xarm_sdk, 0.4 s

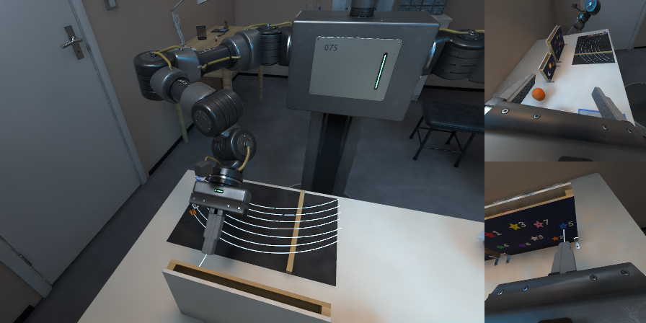R 682 -209 100, 82 3 -58, 3 -100 0, 0. L 541 362 231, 31 -86 -41, -90 -12 -42, 110. Base. Camera 921 -41 529, -73 -28 -62, -33 94 -4
right.set_servo_cartesian([682.4, -209.0, 99.7, -179.9, -54.8, 1.9])
right.set_gripper_position(0)
left.set_servo_cartesian([541.2, 362.5, 230.7, -133.7, -54.0, -122.6])
left.set_gripper_position(850)
base.move(0.0, 0.0, 0.0)

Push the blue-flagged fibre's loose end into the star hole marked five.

right.set_servo_cartesian([684.5, -207.5, 97.0, -180.1, -54.9, 1.9])
left.set_servo_cartesian([541.0, 362.5, 230.9, -133.6, -54.0, -122.7])
